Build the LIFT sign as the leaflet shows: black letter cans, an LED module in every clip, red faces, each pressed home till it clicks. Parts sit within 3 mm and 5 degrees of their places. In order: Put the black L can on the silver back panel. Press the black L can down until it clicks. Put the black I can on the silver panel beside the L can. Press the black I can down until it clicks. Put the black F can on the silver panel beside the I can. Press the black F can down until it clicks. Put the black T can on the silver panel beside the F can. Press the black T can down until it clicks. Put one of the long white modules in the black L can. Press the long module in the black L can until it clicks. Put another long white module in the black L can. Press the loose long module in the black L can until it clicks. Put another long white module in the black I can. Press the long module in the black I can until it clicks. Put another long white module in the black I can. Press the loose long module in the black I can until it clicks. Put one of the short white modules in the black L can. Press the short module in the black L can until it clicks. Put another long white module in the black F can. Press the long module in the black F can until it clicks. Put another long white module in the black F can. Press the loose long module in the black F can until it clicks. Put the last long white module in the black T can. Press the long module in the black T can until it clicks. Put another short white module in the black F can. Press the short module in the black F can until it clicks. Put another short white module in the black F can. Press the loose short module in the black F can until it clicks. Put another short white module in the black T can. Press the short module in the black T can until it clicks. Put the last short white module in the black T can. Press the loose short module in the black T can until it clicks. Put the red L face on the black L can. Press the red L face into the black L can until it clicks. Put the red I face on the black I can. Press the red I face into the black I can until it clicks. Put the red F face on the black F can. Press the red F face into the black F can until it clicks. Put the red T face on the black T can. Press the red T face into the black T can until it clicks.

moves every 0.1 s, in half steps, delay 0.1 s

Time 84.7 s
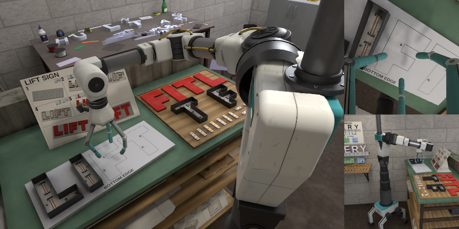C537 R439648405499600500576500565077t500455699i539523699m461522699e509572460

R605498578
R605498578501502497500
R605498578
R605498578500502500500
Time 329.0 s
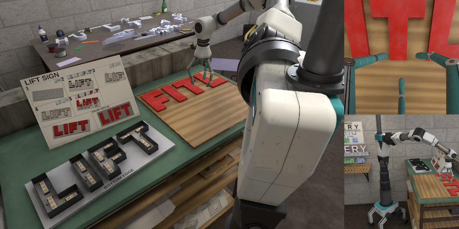C537 R537648526500600500599500515077t500455700i539522699m461523699e586530465

R589508588502466499500
R573520573502472499500
R558532556502478499500
R535534532
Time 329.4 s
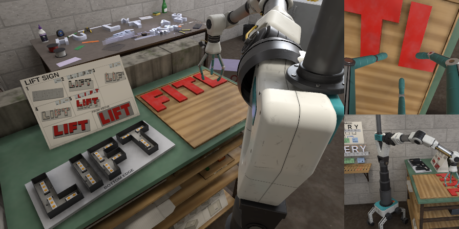C537 R550652541500600500595500532077t500455700i539522699m461523699e584537467

R519528515502494499500
R505516502
hold
R500498496
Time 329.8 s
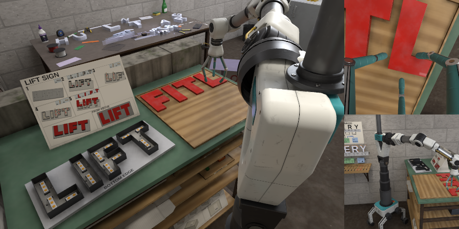C537 R552656543500600500594500535077t500455700i539522699m461523699e583540467

hold
R501496497
R501498497
R501504497
R500510496
R500518496
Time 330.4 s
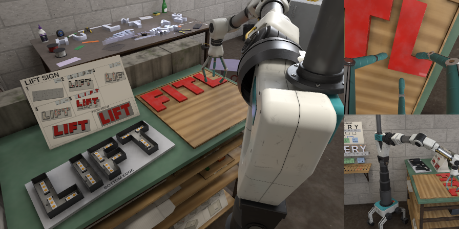C537 R552656543500600500594500535077t500455700i539522699m461523699e583541468

R500522496
R500522496
R500518496
R501512497
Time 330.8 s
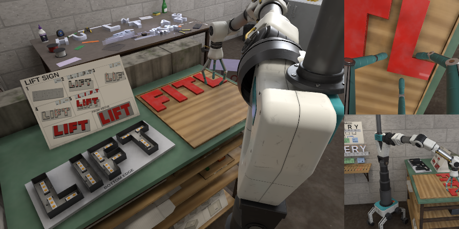C537 R552661543500600500594500535077t500455700i539522699m461523699e582543468

R501506497
hold
hold
Rt500503500i498499500m502499500
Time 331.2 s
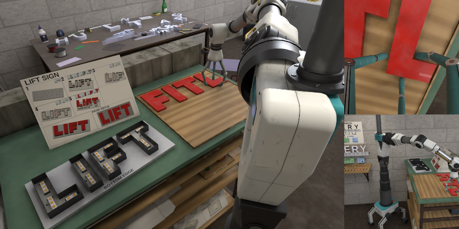C537 R552662543500600500594500535077t500455700i539522699m461523699e581544468

Rt500508500i493496500m507496500
Rt500512500i490494500m510494500
Rt500505500i496497500m505497500
Rt500506499i493496499m507496499
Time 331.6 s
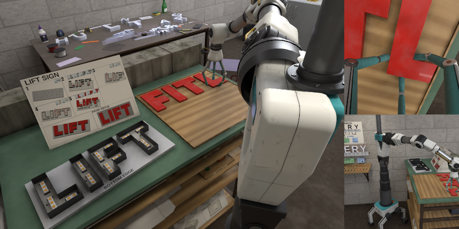C537 R552662543500600500594500535061t500464699i533519699m468519699e581544468

Rt500513497i483490496m516490496
Rt500520495i474485493m525485493
Rm524486493
R500496496
R500494496t500517496
R500490496i475484493
R500484496
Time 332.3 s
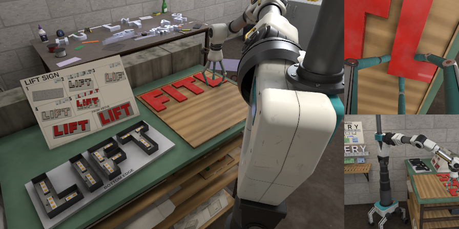C537 R552662543500600500594500535059t500465699i532519699m469518699e582544468

R501478497
R501476497m524488494
R501476497
hold
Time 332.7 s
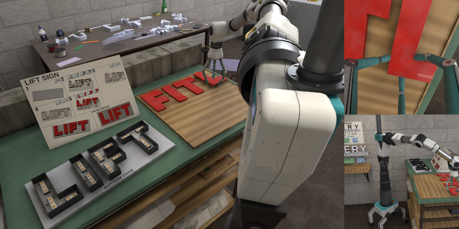C537 R552659543500600500594500535059t500465699i532519699m469519699e582542468

R500490496
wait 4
R500496496
hold
hold
R499488494i475486493
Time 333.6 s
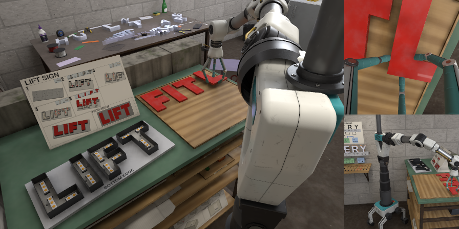C537 R552658543500600500594500535059t500465699i532519699m469519699e582541468

R497478490
R488462479
R478452464
R459452440e521468488
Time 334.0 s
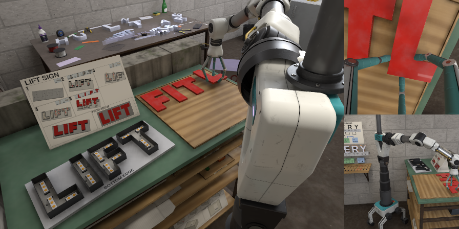C537 R550653540500600500594500535059t500465698i532519699m469519699e584537467

R442460417500498500500e520464486
R427474400
R423484393
R422492389
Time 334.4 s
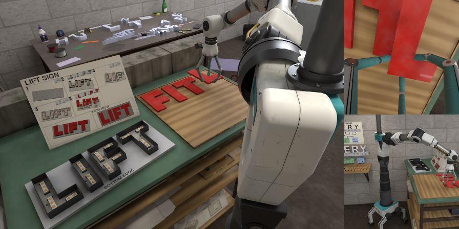C537 R539648525500600501593499536059t500465698i532519699m469519699e588529463

R421496387
R419498388498498501500
R419498388
R419496388
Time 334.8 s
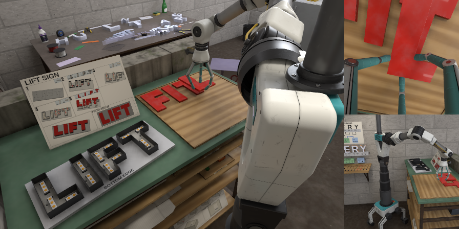C537 R525648506500600501593499536059t500465698i532519699m469519699e587524463

R421496387
R421496387
R422496389498498501500e479534517
R421498387
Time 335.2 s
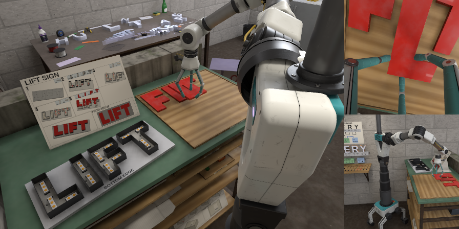C537 R512648487500600501593499537059t500465698i532519699m469519699e583526465

R419498388t500516497i475485493m524488494
R419498388
R418496391
R418496391
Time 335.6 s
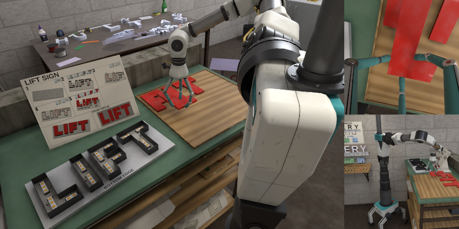C537 R498648469500600500593500537059t500465699i532519699m469519699e578537468

R416496392500498500500
R414498393
R414498393
R414498393
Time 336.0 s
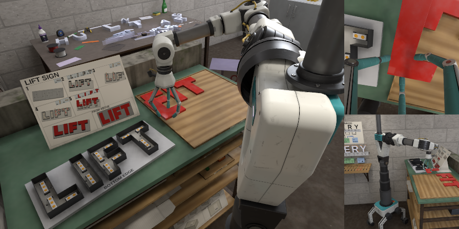C537 R483648450500600500593500538059t500465699i532519699m469519699e568560471

R413496394
R411496394500498500500
R412496396
R413496395
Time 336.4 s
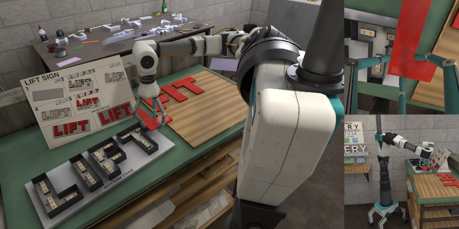C537 R468648432500600499592500538059t500465699i532519699m469519699e549582468

R413496395
R413498394503498501500e378552455
R412498396e379526457
R413496395e381502460
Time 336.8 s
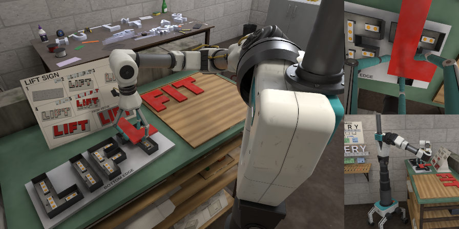C537 R453648415501600500592499539059t500465699i532519699m469519699e526592460

R413496395t501516497i474486492e385494456
R413496395e388496448
R413498395499498503500e391488444
R413498395e397490439
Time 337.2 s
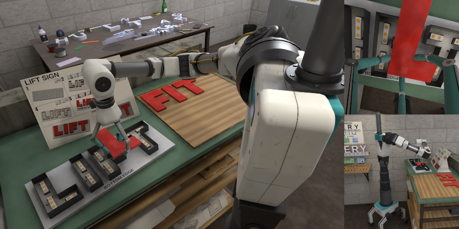C537 R437648397501600500592499540059t500465699i532519699m469519699e505592450

R414496397
R413496395
R413496395
R413498395
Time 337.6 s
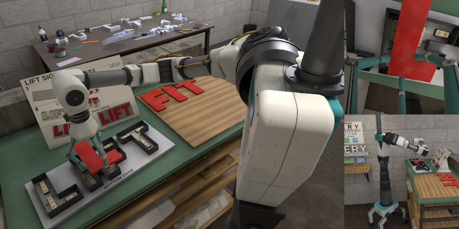C537 R422648379501600500592500540059t500465699i532519699m469519699e488591436

R413496398501498502500
R415498399
R419496402
R429498414
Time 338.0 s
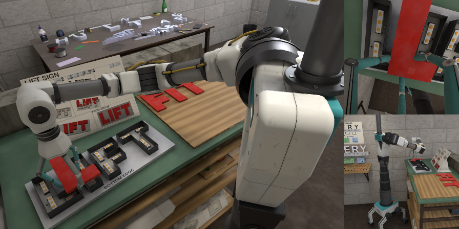C537 R407648362501600500591499541059t500465699i532519699m469519699e474588419

R443498428
R461500452
R476504469
hold
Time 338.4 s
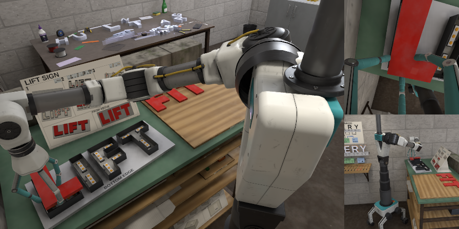C537 R399649352501600500591499541059t500465699i532519699m469519699e468585408

R496500493
hold
Rt501515497
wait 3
R504498498
hold
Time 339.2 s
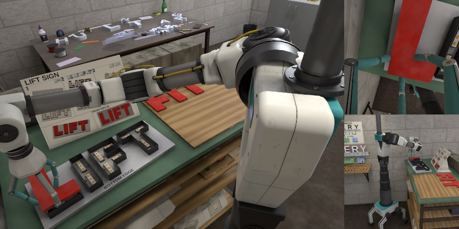C537 R398649351500600500591500541059t500465699i532519699m469519699e468585407

hold
R502498499
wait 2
R502504495504500498500
R500508491509498496500
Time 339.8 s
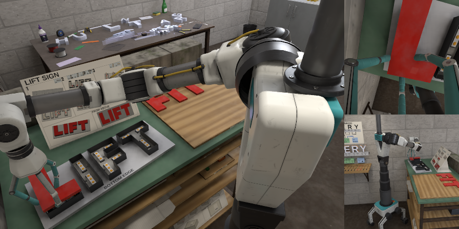C537 R398649352500600500591500541059t500465699i532519699m469519699e468586407

R501512488511498495500
R499510489511498495500
R501510493
R500508496
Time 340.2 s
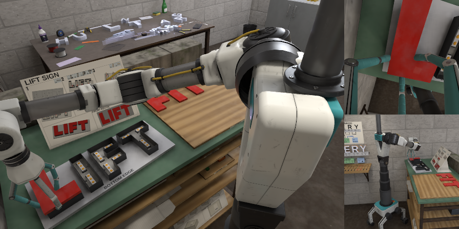C537 R398652351503600506591495542059t500465699i532519699m469519699e465584402

R503506496
R502504499
R503500505t501515498i474487492m524489494
R503498510
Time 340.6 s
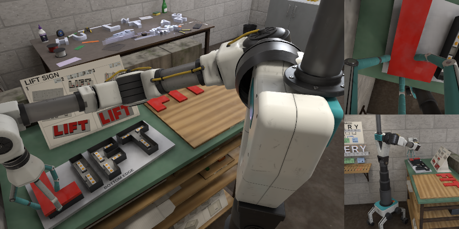C537 R398653351503600506591494542059t500465699i532519699m469519699e466585402

R503498510498500501500
R503498505495500503500
R502500504495502503500
R504500503495502503500
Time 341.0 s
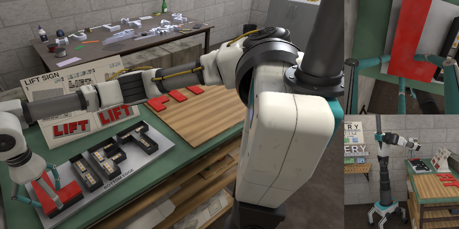C537 R398653352502600504591496542060t500465699i532519699m469519699e467586405

R504502503495500503500
R503504501
R502504499
R500506496
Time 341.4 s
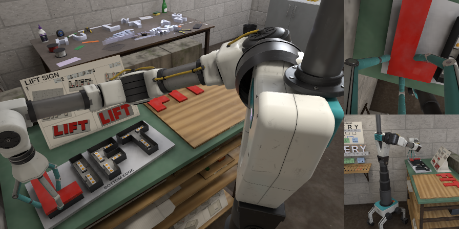C537 R398654352501600501591499542059t500465699i532519699m469519699e468587407

hold
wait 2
Rt501511498i480490495m518492496
Rt500504499i493496499m506497499
Rt500499500i501500500m499500500
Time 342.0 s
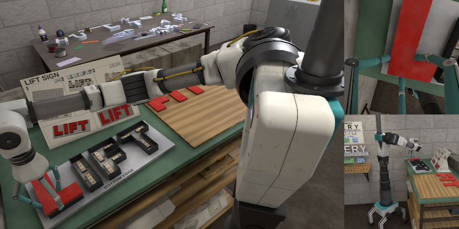C537 R398654352501600501591499542061t500464699i532520699m468519699e468587406

Rt500499500i501501500m499501500
Rt500498500i501501500m499501500
Rt500498500i502501500m498501500
Rt500497500i502501500m498501500
Ri502501500m498501500
R503496496t500497500
R503488496499500503500i500500501
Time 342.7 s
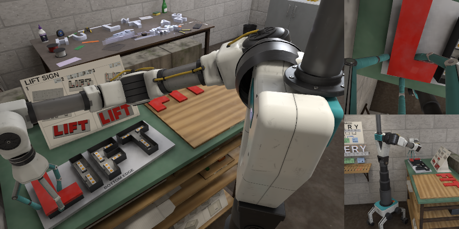C537 R398655352501600501591498542069t500460699i536521699m465521699e468587406

R504480498497500504500
R502476499
R502476499i500499500e501498502
R500482500
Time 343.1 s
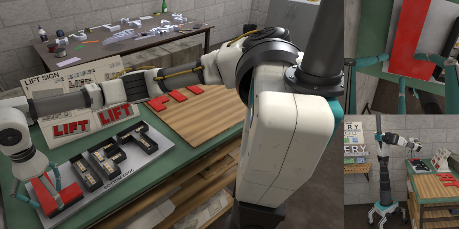C537 R398651352500600500591500542070t500459699i535521700m465521699e468586408

R498488501t500502501i498498500m502498501
R496492506t500505501i496497500m503497501
R494492510t500505500i496497500m504497500
R491494513t500506500i495497500m505497500
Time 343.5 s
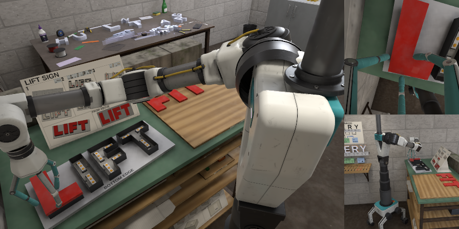C537 R397650353500600500591500542062t500463700i532518700m467519700e468586408

R490494516t500506500i495498500m505497500
R488496517500498500500t500505500i495498500m504498500
R488498517t500506500i495497500m505498500
R487498515t500506500i495497500m505498500
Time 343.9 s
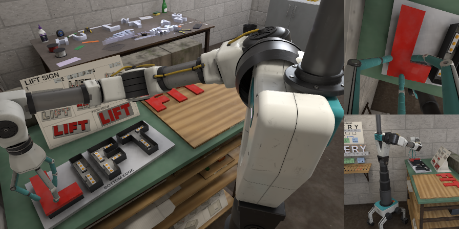C537 R395649356500600500590500543049t500470700i527516700m473516700e468585408

R491500513t500506500i495497500m504497500
R494500510t500506500i495497500m504497500
R496502506t500506500i495497500m504497500
R497504504t500506500i495497500m505498500
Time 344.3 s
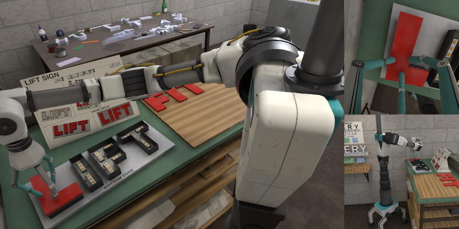C537 R394650358500600500590500543034t500478700i520512700m478512700e468584409

R500508500t500506500i495497500m505498500
R501514497t500506500i495497500m504498500
R503518496t500506500i495497500m504497500
R501520497t500506500i495497500m504497500
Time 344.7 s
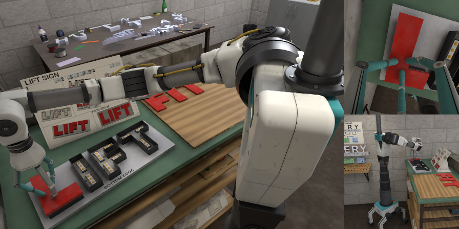C537 R393651359500600500590500543022t500485700i515510700m484510700e468585408

R504526498t500506500m504497500
R504530498t500506500m504497500
R504532498t500507500m504498500
Rt500507499m504498500
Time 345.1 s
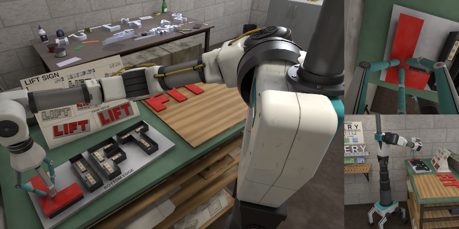C537 R393652359498600500590502543016t500488700i514511700m488507700e468585408

R504532500m504498500
Rt500507499i496495500m504497500
Rm504497500
hold
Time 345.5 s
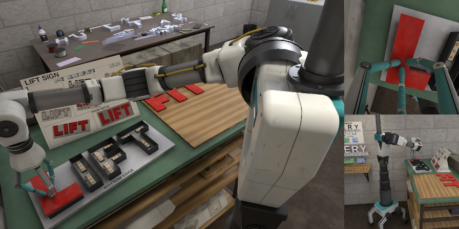C537 R393652358499600500590501543010t500493699i514509699m490505699e468585408

R504530500t500504500i500499500m504498500
R504522500
R505510502t500492500i497498500m498502500
R507494505501498497500t500484500i501500500m492505500
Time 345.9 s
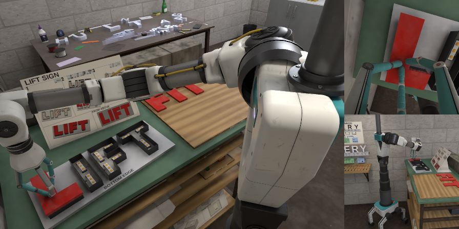C537 R393652358499600500590501543008t500494699i514508699m491504699e468585408

R511476514t500476500i507504501m485510501
R525468532t500472499i515510501m479513500
R542470555t500481500i516509501m484510500
R559484580500498500500t500488500i515509500m487507500
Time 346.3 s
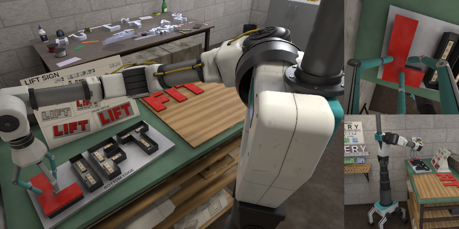C537 R396648363500600500590500544055t500463699i526515700m471517699e470584414

R569494600t500491501i514508500m489506501e562520596
R573496609500496500500t500492500i511506499m491505500
R577498612499496498500
R577496612t500498500
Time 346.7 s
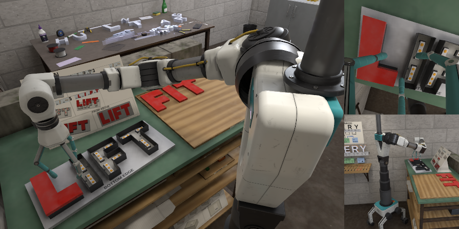C537 R408648382499600500589501545081t500453699i540523699m460523700e482587432

R577498612501496497500i501501500
R575498613
R577498612502496499500
R577498612500496500500
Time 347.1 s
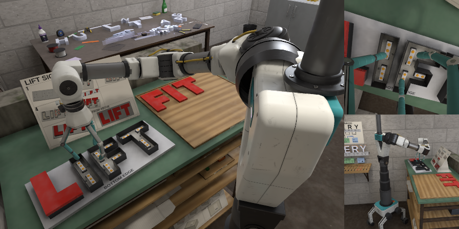C537 R421648402500600500588500547082t500452699i541524699m459524699e497586447

R577498612
R575498613499496498500
R575498613
R575498613501496497500
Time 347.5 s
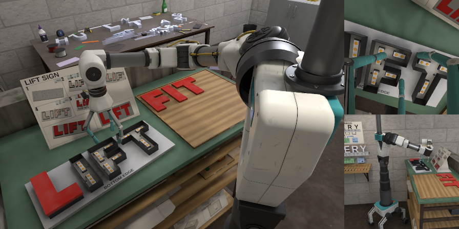C537 R434648422499600500587501549082t500452699i541524699m459524699e515583459

R578498614
R577498612500496500500
R577496612500496500500
R577498612
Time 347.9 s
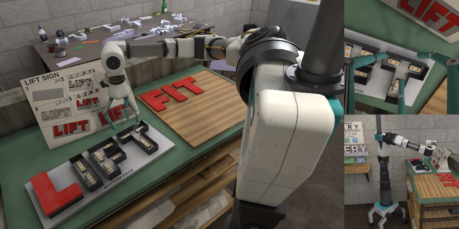C537 R447648442500600500586500551082t500452699i541524699m459524699e532577467

R575496613502496499500
R575498613
R575496613500496500500
R578498614
